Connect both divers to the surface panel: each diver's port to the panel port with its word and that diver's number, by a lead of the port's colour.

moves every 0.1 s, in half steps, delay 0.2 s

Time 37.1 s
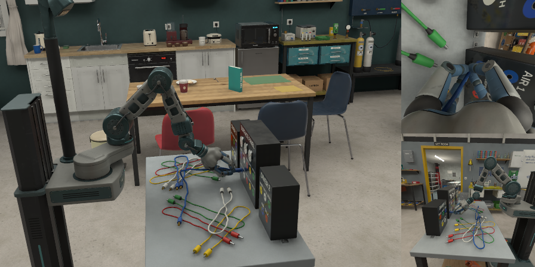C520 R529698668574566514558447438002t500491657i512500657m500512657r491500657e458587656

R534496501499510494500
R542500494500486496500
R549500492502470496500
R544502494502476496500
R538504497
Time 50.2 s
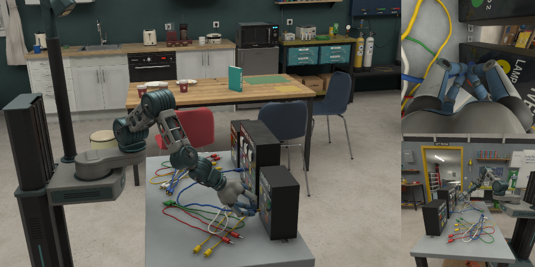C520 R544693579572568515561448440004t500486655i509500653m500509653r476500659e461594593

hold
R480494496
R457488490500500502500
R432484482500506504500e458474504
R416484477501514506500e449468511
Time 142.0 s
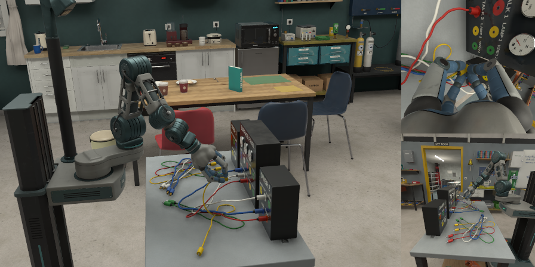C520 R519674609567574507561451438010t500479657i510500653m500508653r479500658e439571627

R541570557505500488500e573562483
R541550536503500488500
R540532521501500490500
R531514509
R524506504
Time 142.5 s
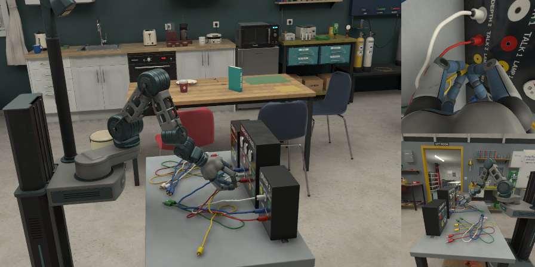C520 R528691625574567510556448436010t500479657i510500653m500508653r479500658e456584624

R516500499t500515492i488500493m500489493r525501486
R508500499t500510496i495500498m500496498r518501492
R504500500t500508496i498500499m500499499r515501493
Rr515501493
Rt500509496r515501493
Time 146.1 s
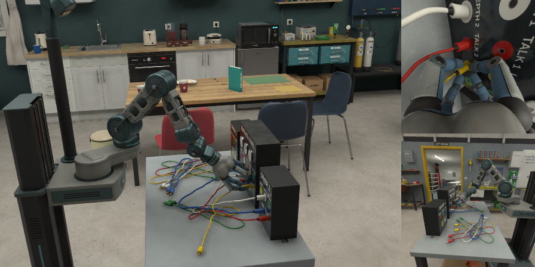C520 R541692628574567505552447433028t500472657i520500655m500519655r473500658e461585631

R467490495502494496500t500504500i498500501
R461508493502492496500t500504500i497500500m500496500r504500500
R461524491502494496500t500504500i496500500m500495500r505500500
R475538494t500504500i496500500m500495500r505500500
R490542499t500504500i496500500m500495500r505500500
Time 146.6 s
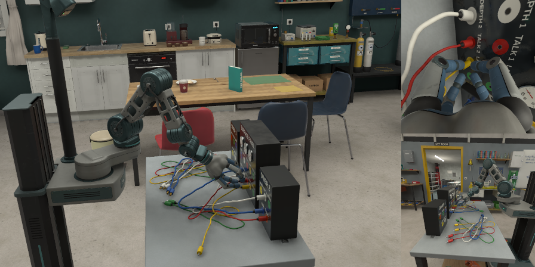C520 R533690627576565509554446435022t500477657i520500657m500519657r478500657e457583627

R500536502t500504500i496500500m500495500r505500500
R502528502t500504500i496500500m500495500r503500501
R504516502t500504500i496500500m500495500r501500502
R506508503t500504500i496500500m500494499r500500502
R508504503t500504500i496500500m500493499r500500502
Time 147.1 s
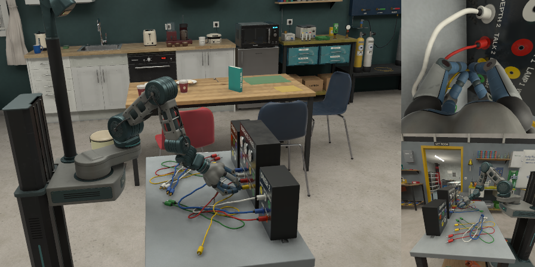C520 R532698626577564510553445436010t500483657i514500657m500513658r490500655e462590620

R510502503t500505500i495500500m500493499r501500502
R514498505t500505500i495500500m500492499r502500502
R521494506500498500500t500506499i494500499m500491498r503500501
R529494505500494500500t500507499i492500499m500491498r499500500
R535494505500492500500t500508499r501500499
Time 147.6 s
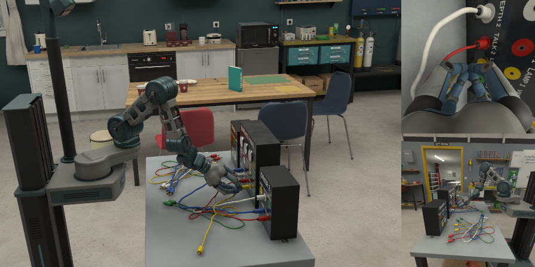C520 R532698627576564510554446435005t500487659i512500659m500511660r490500658e462590621

R540492502500488498500t500509498i491500498
R547492504499486494500t500505497i494500497r503500498
R549492506501496494500t500518489i475500485m500474484r523500487
R541492510502510496500t500530479i459500468m500458467r539500471
R541494514499524494500t500538471i449500452m500448450r548500456
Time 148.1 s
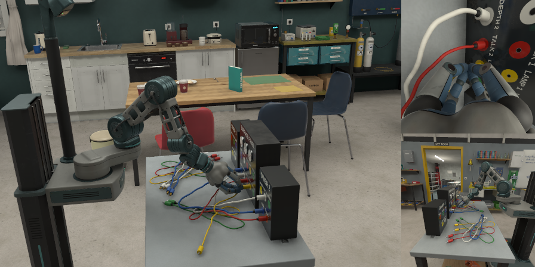C520 R534697627573566516560447440001t500488660i510500660m500508660r488500658e462589619

R542498516499530492500
R541502512499516492500r547500457
R541504506499498494500
R538504503499488494500
R534502503499486494500
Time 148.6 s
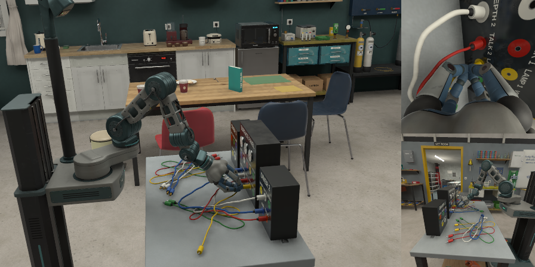C520 R534697628575566504550447432000t500491658i509500659m500508660r490500658e462588628

R534500503
R535500505502496496500
hold
hold
R520500502t500535473i451500454m500449451r546500458
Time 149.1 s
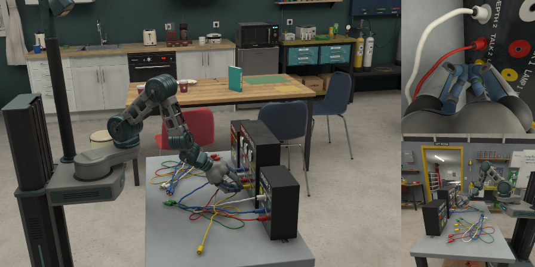C520 R534697627575566510555447435000t500491658i509500659m500508660r490500658e462588623

R506500501t500524482i463500469m500462467r534500472
R500500500t500500494i493500490m500493489r507500492
R496498500t500483499i516500497m500517497r485500499
R490492499t500481500i520500499m500521498r481500501
R480482496500500502500t500480502r479500502
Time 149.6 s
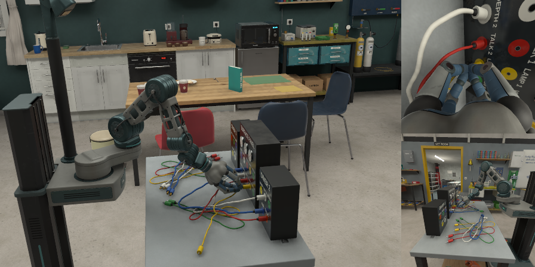C520 R533697627576565510554446436001t500489656i510500657m500509658r489500656e462588622

R469474491497500514500t500492501i510500501m500510501r482500502
R460468481495500529500t500499500i503500500r488500500
R448460460494508543500r498500500
R438456437494520551500t500502500r504500500
R439460421500538548500r506500500
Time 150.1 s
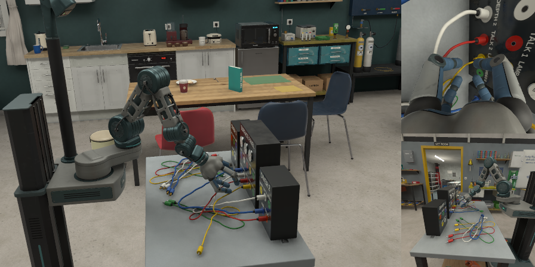C520 R525691624566574508561453437039t500471657i529500657m500528657r466500657e454580625

R446468414504552542500
R452478414505560534500r503500500
R458484413504566526500
R462488413502570520500
R464490415499572514500
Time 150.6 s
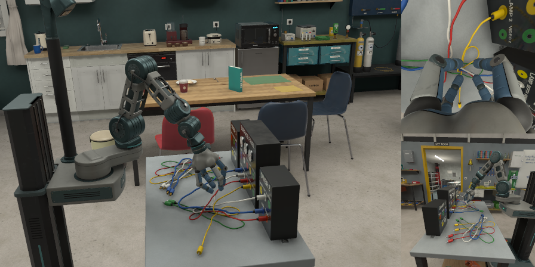C520 R511684605537593493549474417037t500472657i528500657m500528657r471500657e442571633

R466494417497572510500
R469498418495572507500
R473502418490572503500
R473504418486572501500
R473506418482570498500
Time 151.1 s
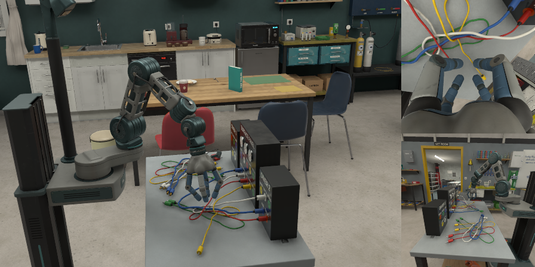C520 R501682583515596476491477403037t500472657i528500657m500528657r472500657e446572629

R473510418479568494500
R475516418475566490500
R477522418471562491500
R479532424467552491500
R482538431467538495500e550560479
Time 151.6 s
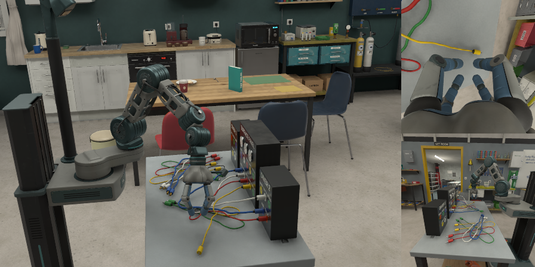C520 R492684558495589455430465437037t500472657i528500657m500528657r472500657e455578622

R488542453472522500500e545556488
R492542473476508504500
R499530488
R502514496494498503500
R500502500
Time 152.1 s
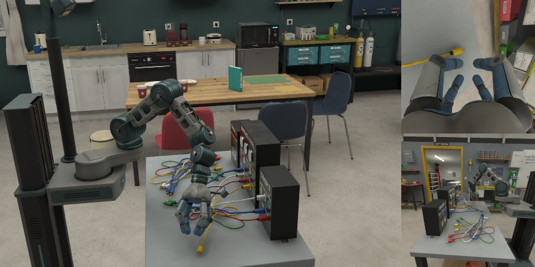C520 R488693544483577439417455466037t500472657i528500657m500528657r472500657e467591617

hold
hold
R513504493492500501500
R527510484484500503500
R532524479478498506500
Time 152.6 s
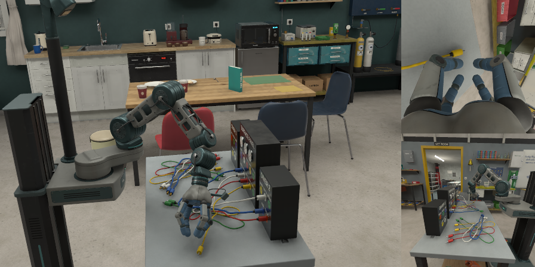C520 R488695544483575436418453467037t500472657i528500657m500528657r472500657e468593617

R528536479478498506500
R517540488
R508536495494500501500
R502526498
R500516500
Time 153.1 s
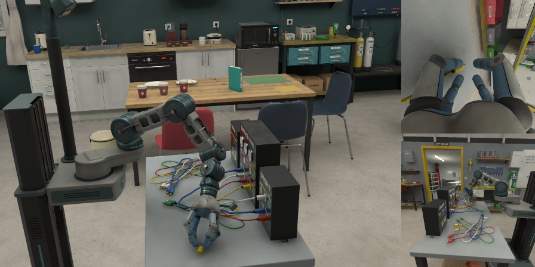C520 R495702539481565426420446474037t500472657i528500657m500528657r472500657e478606616

R502508500
R500506502t500505500i495500500m500494500r505500500
R500506502t500511500i489500500m500488500r511500500
R500508504t500511501m500488500r510500501
R502506504t500500499i498500499m500497498r501500499
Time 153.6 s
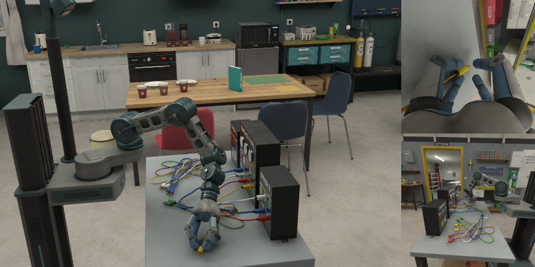C520 R495706539481564426420446474032t500475657i527500657m500526658r475500657e480610616

R502508504t500505495i494500495m500493494r509500494
R500510502t500510492i487500491m500487490r517500489
R500510502t500512493i484500490m500484490r519500489
Ri489500494m500489494
Rt500511495m500494497
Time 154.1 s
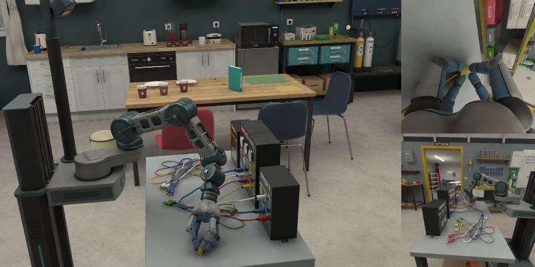C520 R495706539481564425420446474017t500478656i516500653m500514653r479500656e480610616

Ri494500497r517500491
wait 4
R502492504506500499500t500512495i492500496m500493496r519500490
R502474504510498499500t500512494i492500495m500492495r520500489
R503452506512494499500t500510495i495500497m500495497r517500491
R503438512516488501500t500505498i502500501m500503502r509500496
R508432519520472504500t500504498i503500501m500504502r508500496
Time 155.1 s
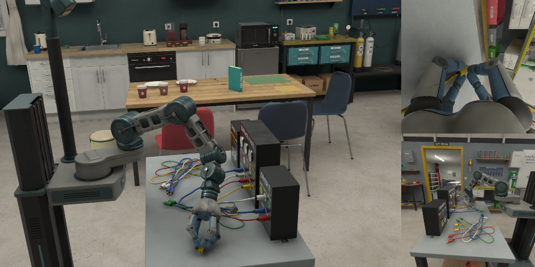C520 R496704540482567428420447472011t500479656i511500651m500509650r479500656e479607616

R508432525523456508500t500507497i501500500m500501500r511500495
R511438529523442512500t500509496i496500498m500497498r514500493
R513446533521432512500t500510496i493500497m500494497r516500492
R515456533517428513500t500512495i492500496m500492496r519500491
R517462533515428511500t500513494i491500495m500491495r521500489
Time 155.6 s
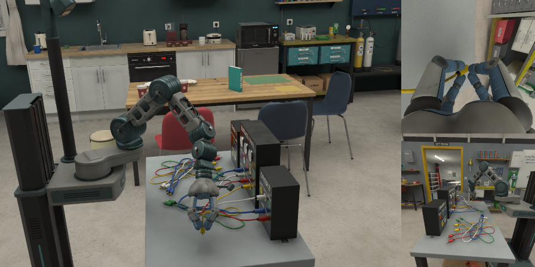C520 R498688546499578437437451440014t500478656i513500652m500511651r479500656e464586619

R519466532513426509500
R519470532513426507500
R521474534510426503500
R523476534508424501500
R527478536506424499500
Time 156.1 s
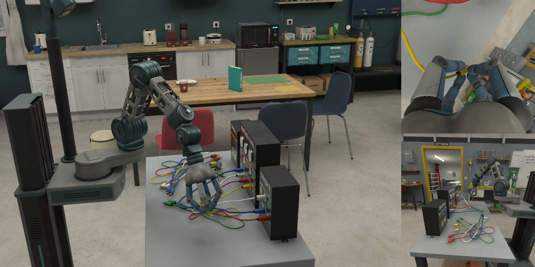C520 R503678554525585454487456411011t500479656i511500651m500509650r479500656e447573620

R532480539506426497500
R540484547505426491500
R549486552505430486500
R566494560506448477500
R580504565509468469500
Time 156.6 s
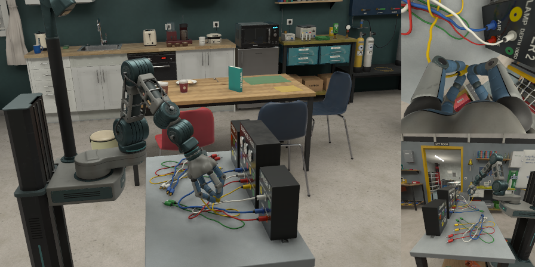C520 R512672567548587487551460424011t500479656i511500651m500509650r479500656e441570615

R584514559511484467500e537530465
R578520543511492467500e541538462
R563524527509498471500
R547522512506500479500
R533514505503500488500
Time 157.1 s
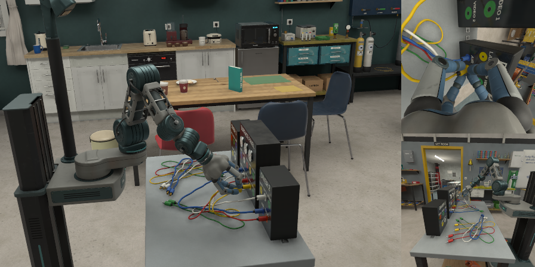C520 R532673583569572508560450437011t500479656i511500651m500509650r479500656e448576606

R524504502
R516500503t500510495i495500497m500495497r517499491
R508502501t500505498i502500501m500502501r510499495
R504502500t500503499i505500502m500505503r507499497
Rr507499497
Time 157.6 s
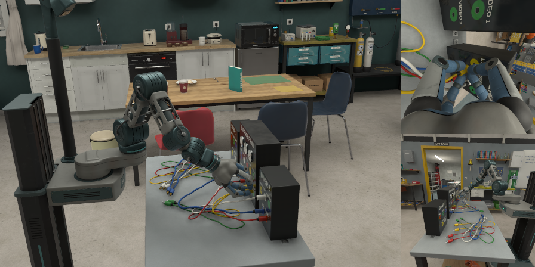C520 R541675585576564510554446436012t500479656i511500651m500509650r479500656e454581602

Rt500505498i502500501m500503501r507499497
Rm500501500r507499497
hold
Rr507499497
R502500500t500507497i498500499m500498499r509499496
R510500501501504506500t500511494i491500495m500492495r516499492
R520498500499508508500t500512494m500491495r517499491
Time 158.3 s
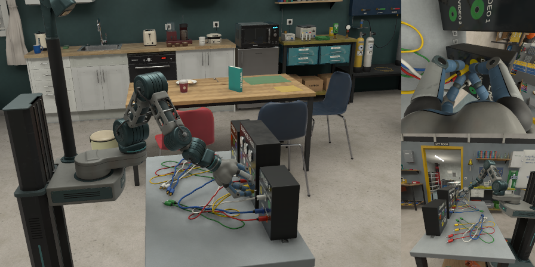C520 R541676585576564510554446436018t500477656i515500653m500514653r479500656e454581602

R520496504499506506500t500514493i489500494m500489494r520498489
R516496503t500512495i494500497m500494497r517498491
R512498501500502502500r517498491
R510500499r517498492
R510498503498500504500m500494497r517498492
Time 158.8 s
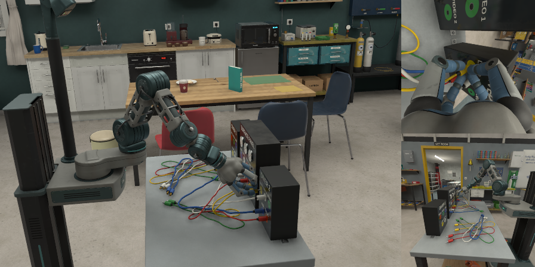C520 R545675585574567507554448434012t500478656i511500651m500509650r480500655e456581605

R512496501498500504500t500515493i490500494m500490494r521498489
Rt500518491i486500491m500486491r526498485
R508498501500500500500t500521489i482500488m500482488r529498482
Rt500524487i479500485m500479485r533498478
Rt500526485i476500482m500477482r536498475
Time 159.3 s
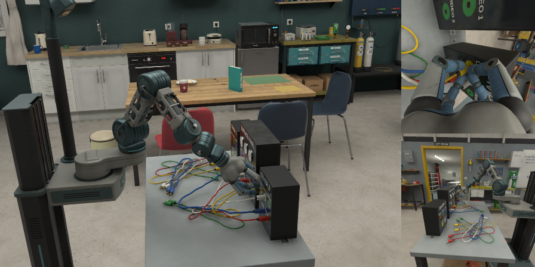C520 R546675585571570506556449434011t500478656i510500651m500509650r480500655e457580606

Rt500528482i473500478m500474478r539498470
R512498499498494504500t500529482i472500477m500473477r540498469
R516496499499490508500r540498469
R516496503499502506500r540498469
R511500507498516498500r540498469
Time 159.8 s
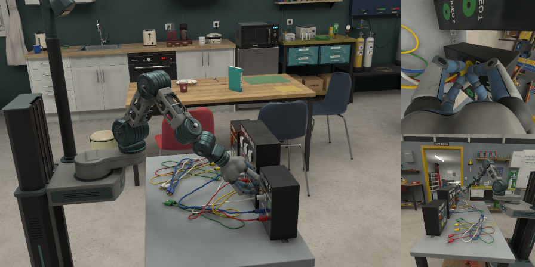C520 R547675585570571507558451435009t500479655i509500650m500507650r481500655e457581606

R509502505499510488500r539498469
R508504501502496482500t500522488i478500484m500479484r532498479
R504504498503492490500t500508496i492500495m500492495r512499494
R502500500500496500500t500499500i501500500m500501500r499500500
Rt500497500i503500500m500503500r497500500
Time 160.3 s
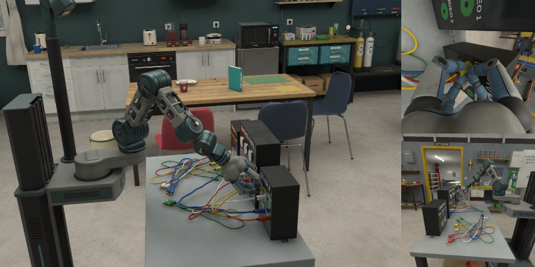C520 R547675585570571504555450433009t500479655i509500650m500507650r481500655e458581607

R500500500r497500500
R500498500
R498494500
R494484501500500498500
R488476499t500501502i507500507m500508507r496500502
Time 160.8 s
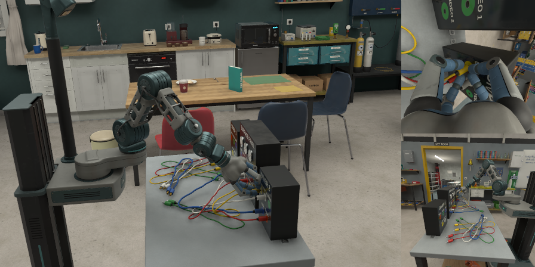C520 R547675585571570507556449434017t500475656i513500651m500511650r477500656e457581606

R476480498501498494500i507500506
R464490497501496492500t500502501
R457508494501494492500t500504501i499500502m500500503
R459522494501494492500t500505500i497500501m500497501
R473536494t500505500i496500500m500495500
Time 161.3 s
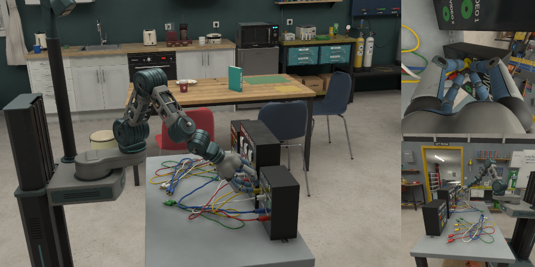C520 R542671585574567508555447435023t500476657i519500657m500518657r473500657e453578606

R488542497t500506500i495500500m500494500
R500534502t500505500i495500500m500495500
R504524502t500505500i495500500m500495500
R506512501t500506500i495500500m500495500
R508506501t500505500i495500500m500495500
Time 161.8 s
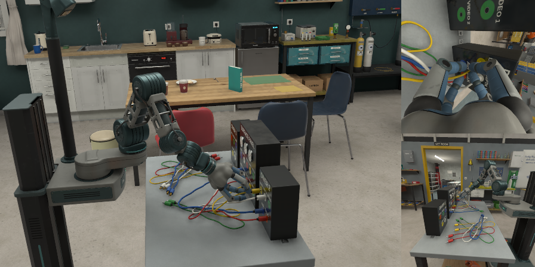C520 R537679584576564510554446436010t500484658i514500657m500512658r473500658e454581599

R508504503t500506500i494500500m500494500
R510502505t500507499i493500499m500500499
R517500507t500508499i492500498
R523498508i490500498
R527496512500496500500t500509495i487500493m500491496r509500497
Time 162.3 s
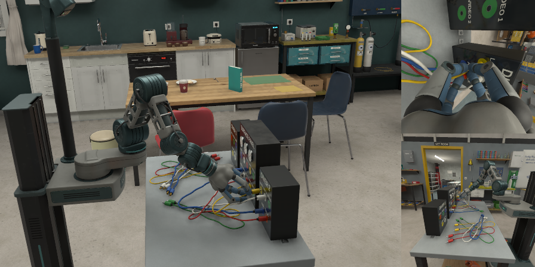C520 R537680584576564510554446436001t500489659i512500660m500509658r473500658e454582599

R533494511500492498500t500522486i470500479m500470482r528500486
R539496511500486498500t500533475i456500461m500456464r543500471
R541496510500484496500t500536471i452500454m500453457r540500469
R543494514500494496500t500535472i453500455r535500472
R544492516499508494500r533500473
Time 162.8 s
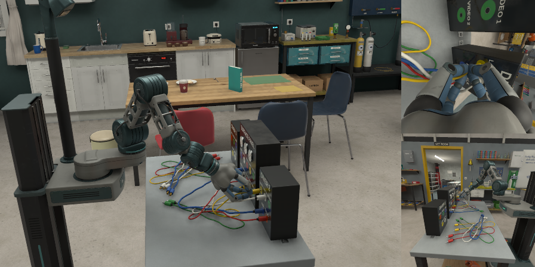C520 R539680584575566512557447437000t500491659i508500658m500509658r484500653e456582598

R544492522497522494500t500535473
R536500521500528496500
R535506515
R535510511500496496500
R533508507500486496500
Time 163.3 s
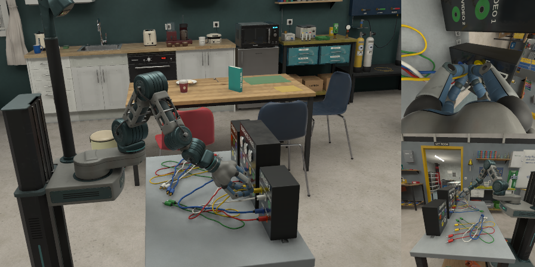C520 R540678585575565505551447432000t500491658i507500658m500509657r487500652e455581604

R531506505500484498500
R529506507
R529506507500494498500
hold
hold
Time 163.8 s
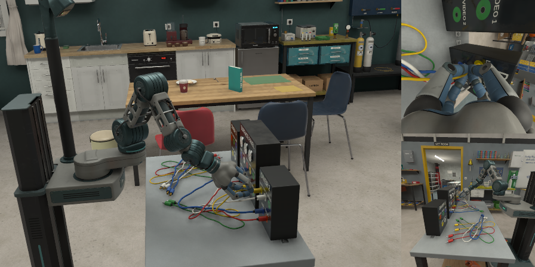C520 R540678585576565509554446435000t500491658i508500658m500509657r487500652e456582601

R516502505t500534474i454500457m500455459r532500474
R506500501t500523483i466500472m500467473r523500484
R498498500t500500494i495500491m500495492r503500497
R494498499t500483499i517500499m500517500r488500504
R486492497t500480500i519500500m500521501r484500506
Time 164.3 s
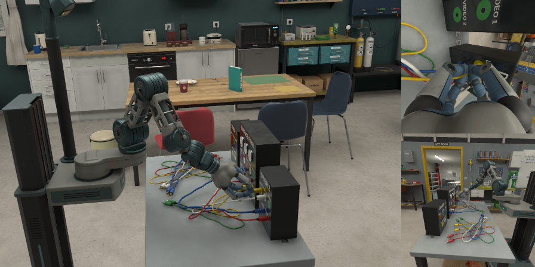C520 R540678585576564510554446436000t500491658i508500658m500509657r487500652e455581601

R477482494500500502500t500481502m500521502r483500507
R468474497499500514500t500492501m500511501r491500503
R458472502497498530500t500499500m500502500r498500500
R439470513490490545500t500502500
R422470523482480550500
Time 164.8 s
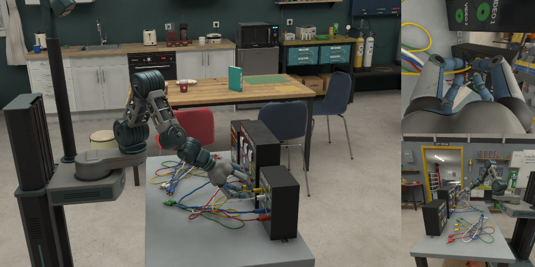C520 R535675584574567510556448436041t500470657i527500658m500530657r471500658e451578603

R420476527476466546500r501500500
R427486533473450541500
R435496532475440532500
R441502533478434528500
R445504535480430524500
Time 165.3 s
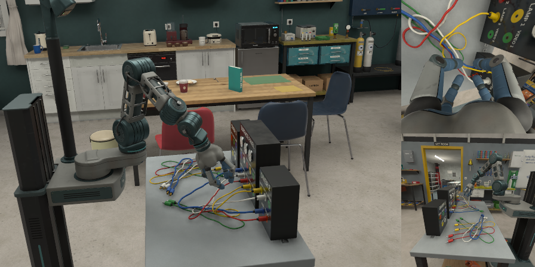C520 R516669590541591509585466461037t500472657i528500658m500528657r472500657e442570618

R447506535484428522500
R449510535488428519500e498500522
R451512532492428519500
R455512532495426516500
R455514532497426514500
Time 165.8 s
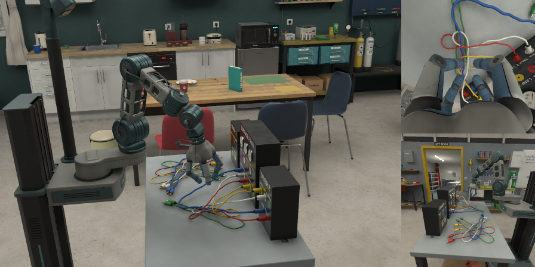C520 R500671599515598511595482525037t500472657i528500658m500528657r472500657e439568625

R454516530501428514500
R457516534503428514500
R459518532507426513500
R457522532511426513500
R457524534515428513500
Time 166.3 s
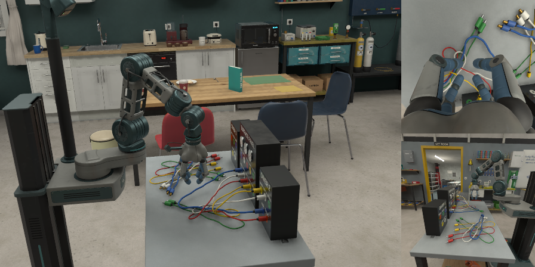C520 R488675607495599513560493579037t500472657i528500658m500528657r472500657e440568627

R459528534517430513500
R459532534519430512500
R457538536523432514500
R459544534524444516500
R463550531522456516500
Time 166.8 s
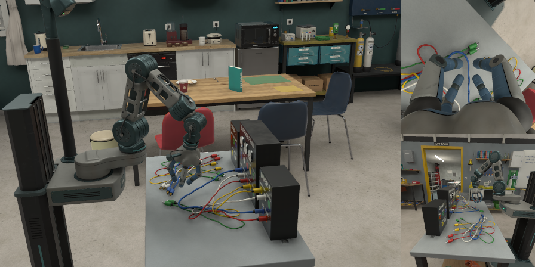C520 R476682616474595516500484599037t500472657i528500658m500528657r472500657e445569626

R474550522515474515500
R483544514509492513500e551530491
R495528507
R498514504500500502500
R500504500500500500500
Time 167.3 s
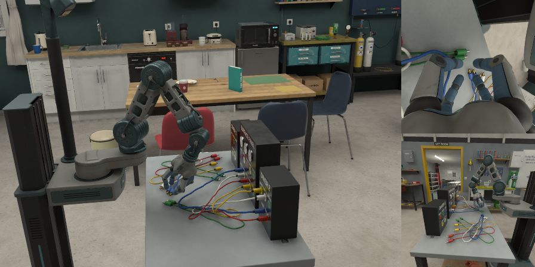C520 R467693623456588519471466590037t500472657i528500658m500528657r472500657e459576622

hold
hold
R481498492500504500500
R460502483500506500500
R446508479500510500500
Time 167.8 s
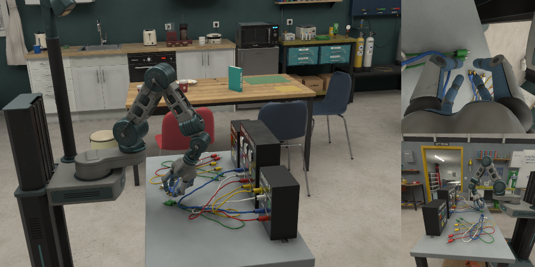C520 R467696624454587520472465589037t500472657i528500658m500528657r472500657e461577622

R444516479500510500500
R460526483500508500500
R479530490
R494526497e516516495
R502520498e512516503
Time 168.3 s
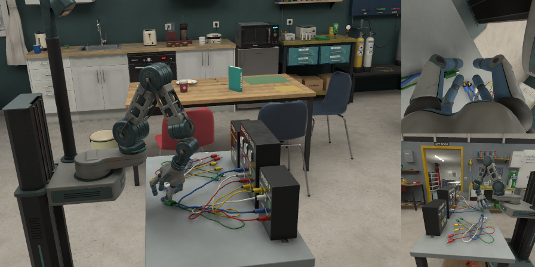C520 R455699619456587524479464591037t500472657i528500658m500528657r472500657e458576616

R510516497
R515516493
R519516490r496500502
R517514492r495500502
R510508495
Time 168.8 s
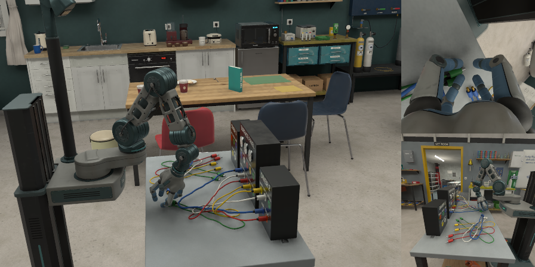C520 R456704618456586524479464591037t500472657i528500658m500528657r475500656e463580614

R506506497t500504501i493500500m500495501r504500501
R506506497t500510501i487500500m500489501r510500501
R506506497r503500501
R506508497t500500499i497500498m500497498r503500498
R504512500t500505495i493500494m500493494r511500493
